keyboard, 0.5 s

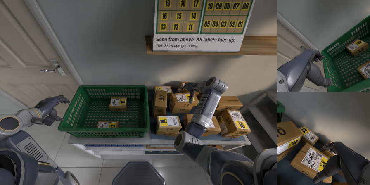R 334 556 447, -1 100 0, -9 0 100, 96, tips 15 -13 123, 21 107 124, 4 107 125, -12 107 122, -27 102 104. L -387 470 273, 0 97 24, 1 24 -97, 79, tips 15 0 124, 21 -94 125, 4 -94 125, -13 -94 122, -28 -95 107. Base. Head 0 50. Camera 749, 0 77 64, 100 0 0

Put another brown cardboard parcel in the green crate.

R> d2 f33 s1 l1 L> x1
